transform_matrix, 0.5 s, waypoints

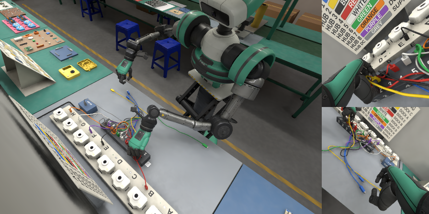R 431 -279 93, 0 0 -100, 91 42 0, 8, tips 18 30 106, 18 63 107, 6 43 74, -10 40 66, -22 39 59. L 581 156 42, 8 17 -98, -92 -36 -14, 0, tips 16 -35 106, 19 -54 110, 6 -45 63, -10 -43 56, -22 -42 51. Base. Camera 721 516 796, -39 -55 -74, -85 52 6
right matrix: -0.415 0.910 -0.003 0.431 0.910 0.415 -0.001 -0.279 0.000 -0.003 -1.000 0.093; gripper: 0.008; thumb: 0.018 0.030 0.106; index: 0.018 0.063 0.107; middle: 0.006 0.043 0.074; ring: -0.010 0.040 0.066; little: -0.022 0.039 0.059
left matrix: 0.380 -0.921 0.082 0.581 -0.917 -0.364 0.166 0.156 -0.123 -0.138 -0.983 0.042; gripper: 0.000; thumb: 0.016 -0.035 0.106; index: 0.019 -0.054 0.110; middle: 0.006 -0.045 0.063; ring: -0.010 -0.043 0.056; little: -0.022 -0.042 0.051
base: 0.000 0.000 0.000

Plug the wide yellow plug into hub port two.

right matrix: -0.096 0.995 -0.004 0.431 0.995 0.096 0.005 -0.280 0.005 -0.003 -1.000 0.045; index: 0.018 0.063 0.108; middle: 0.006 0.043 0.075; little: -0.021 0.039 0.059
left matrix: 0.381 -0.921 0.082 0.581 -0.916 -0.364 0.167 0.156 -0.124 -0.138 -0.983 0.043; gripper: 0.014; thumb: 0.018 -0.027 0.106; index: 0.017 -0.068 0.107; middle: 0.006 -0.043 0.074; ring: -0.010 -0.041 0.066; little: -0.022 -0.040 0.058
